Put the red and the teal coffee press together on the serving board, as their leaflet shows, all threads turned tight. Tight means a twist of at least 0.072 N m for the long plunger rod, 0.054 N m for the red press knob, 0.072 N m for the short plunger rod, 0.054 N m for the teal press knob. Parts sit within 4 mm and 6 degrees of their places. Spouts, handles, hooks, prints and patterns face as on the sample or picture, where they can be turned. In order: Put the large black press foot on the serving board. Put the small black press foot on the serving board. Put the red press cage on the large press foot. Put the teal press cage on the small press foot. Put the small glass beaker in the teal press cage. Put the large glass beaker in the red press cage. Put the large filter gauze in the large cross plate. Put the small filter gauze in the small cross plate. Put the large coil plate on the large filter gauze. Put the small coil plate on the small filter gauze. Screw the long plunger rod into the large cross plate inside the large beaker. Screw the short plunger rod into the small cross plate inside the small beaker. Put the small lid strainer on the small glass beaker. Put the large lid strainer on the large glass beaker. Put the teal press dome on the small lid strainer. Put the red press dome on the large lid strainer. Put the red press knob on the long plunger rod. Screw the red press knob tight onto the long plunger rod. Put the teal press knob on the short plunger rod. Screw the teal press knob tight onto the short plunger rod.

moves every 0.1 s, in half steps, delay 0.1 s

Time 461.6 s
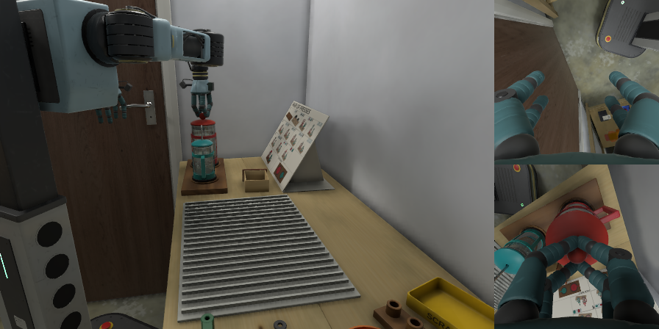C518 R457552564500600500541500591000t519497630i519506631m481506630r481496630e473493490 L374551548500600500482500402080t519548631i519452631m481452631r481548631e298493540

R503504496501642502500
R503504496500642500500
R501504497500642500500
R501504497500640500500
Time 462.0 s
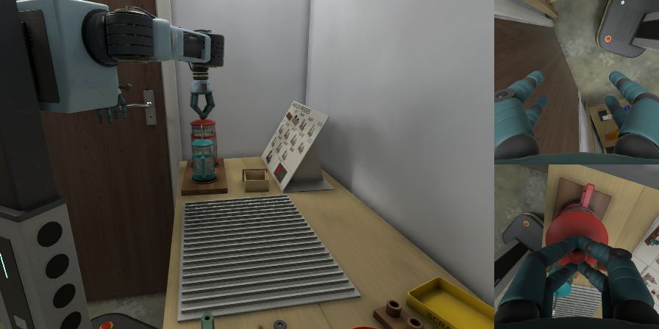C518 R457552564500600500595500530000t519497630i519506631m481506630r481496630e474494489 L374551548500600500482500402080t519548631i519452631m481452631r481548631e298493540

R503504496500640500500
R503504496500642500500
R503504496500642500500
R503504496500642500500
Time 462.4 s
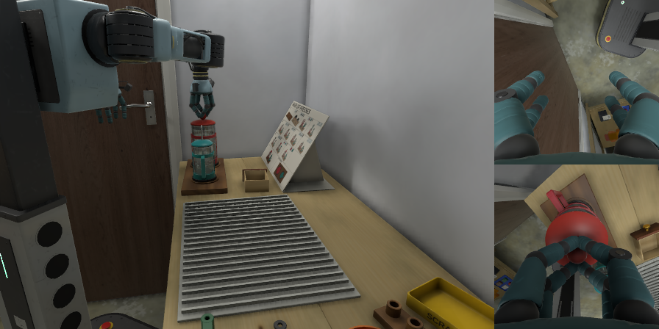C518 R457552564499600500586500450000t519497630i519506631m481506630r481496630e474494489 L374551548500600500482500402080t519548631i519452631m481452631r481548631e298493540

R503504496500640500500
R500504496500640500500
R500504496500642500500
R501504497500642500500
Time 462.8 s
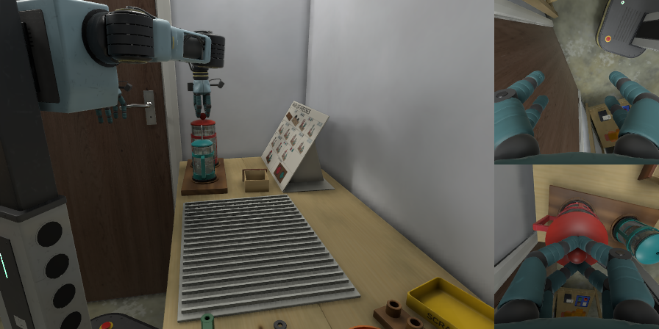C518 R457552565500600500520501402000t519497630i519506631m481506630r481496630e474495489 L374551548500600500482500402080t519548631i519452631m481452631r481548631e298493540

R503504496500642500500
R501504497500640500500e494514501
R500504496500640500500
R500504496498642501500
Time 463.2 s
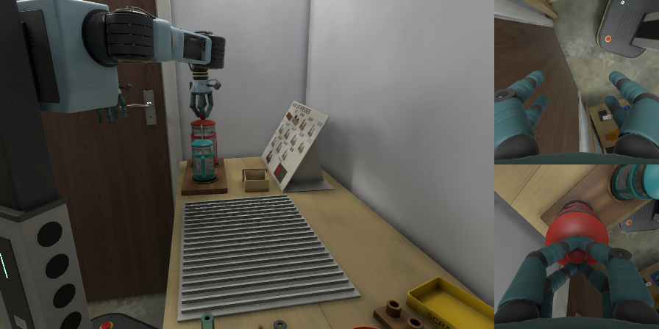C518 R458552565500600501440501420000t519497630i519506631m481506630r481496630e474495489 L374551548500600500482500402080t519548631i519452631m481452631r481548631e298493540

R501504497498642501500
R501504497500642500500
R501504497500640500500
R502504495500640500500
